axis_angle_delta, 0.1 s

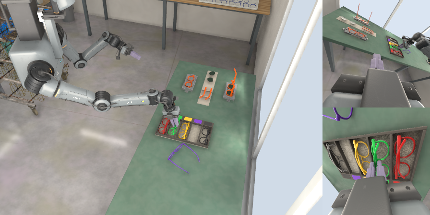R 752 -284 53, 28 -12 -95, -88 36 -30, 9. L 567 231 205, 77 -56 -31, -47 -82 31, 0. Base. Camera 507 -1380 1262, 10 71 -69, 99 -12 2

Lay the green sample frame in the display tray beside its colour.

right position: 0.1 0.0 -0.6; rotation: 0.70 0.08 0.71 0.3; gripper: 0.6
left position: 0.0 0.0 0.0; gripper: 0.0
base: 0.0 0.0 0.0
